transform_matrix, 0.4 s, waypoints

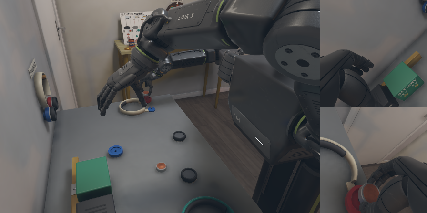R 332 -570 57, 5 4 -100, 66 -75 0, 31, tips 13 17 104, 20 60 105, 5 61 105, -9 36 47, -19 35 43. L 473 -29 308, 0 0 -100, -100 0 0, 81, tips 13 10 103, 18 -89 104, 3 -90 105, -11 -90 102, -24 -88 86. Base. Camera 495 452 587, -20 -84 -51, -97 23 0
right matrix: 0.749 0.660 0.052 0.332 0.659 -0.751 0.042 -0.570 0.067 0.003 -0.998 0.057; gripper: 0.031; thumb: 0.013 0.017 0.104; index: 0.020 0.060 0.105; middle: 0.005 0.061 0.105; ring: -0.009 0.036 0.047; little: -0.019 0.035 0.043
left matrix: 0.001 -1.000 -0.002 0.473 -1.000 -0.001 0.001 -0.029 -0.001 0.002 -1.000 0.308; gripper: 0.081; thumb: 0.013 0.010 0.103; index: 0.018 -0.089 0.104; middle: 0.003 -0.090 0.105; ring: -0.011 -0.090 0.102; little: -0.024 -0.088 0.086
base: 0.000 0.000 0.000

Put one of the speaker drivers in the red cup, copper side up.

right matrix: 0.750 0.659 0.053 0.332 0.658 -0.752 0.041 -0.570 0.067 0.004 -0.998 0.039; gripper: 0.016; thumb: 0.014 0.032 0.101; index: 0.019 0.053 0.104; middle: 0.005 0.054 0.103; little: -0.018 0.036 0.043
left matrix: 0.001 -1.000 -0.003 0.473 -1.000 -0.001 0.002 -0.029 -0.002 0.003 -1.000 0.308
